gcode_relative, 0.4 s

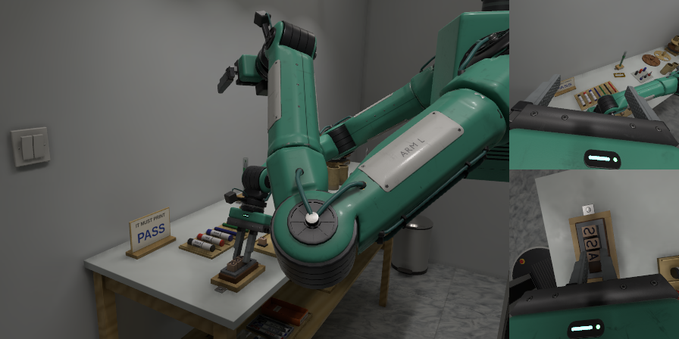R 582 41 903, 10 39 -91, 97 -26 -1, 20. L 555 81 1336, 62 -68 -39, -76 -65 -6, 110. Camera 263 947 1377, 29 -93 -24, -95 -30 1

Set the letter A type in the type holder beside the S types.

T1 G91 G1 X0.3 Y0.3 Z-1.0 A0.2 B-0.1 C0.1 S32.2
